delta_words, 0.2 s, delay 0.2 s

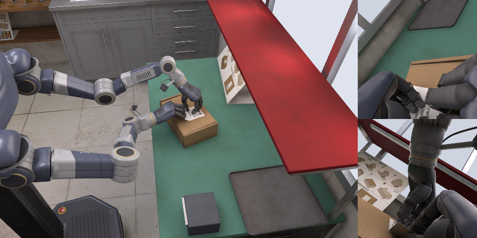R -3 871 892, 73 59 35, 54 -81 23, 0, tips 16 37 124, 20 48 125, 5 49 122, -12 48 122, -27 49 109. L 42 883 918, 0 100 0, -92 0 40, 13, tips 16 -33 125, 21 -60 125, 4 -60 125, -13 -61 122, -28 -63 109. Base. Camera 982, -1 72 70, 100 1 0

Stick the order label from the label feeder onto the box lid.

R right 2 up 3 away 1 tipaway 0 open 2t500496500i500503501m500503500r499503500l500503500 L left 1 down 6 away 1 tipaway 0 close 1t498500500i500499501m500500500r500501499l500500500 B500500500
